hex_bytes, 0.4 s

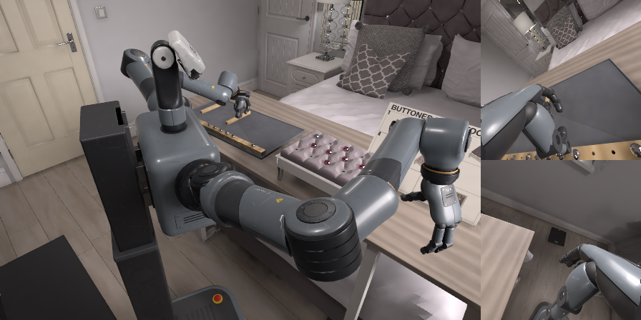R 405 523 512, -16 89 42, 34 45 -83, 96, tips 17 -13 122, 29 102 125, 6 107 124, -18 107 121. L -2 636 1300, 1 100 0, -39 0 -92, 15, tips 17 -24 107, 26 -68 109, 6 -44 75, -13 -40 67. Base. Camera 767, -1 56 83, 100 2 0

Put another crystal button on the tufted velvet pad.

8008008008008008000008008008008008008008008008008008008003507058BB7FF7F2535D6D800800800800800800800800800800800800800800800
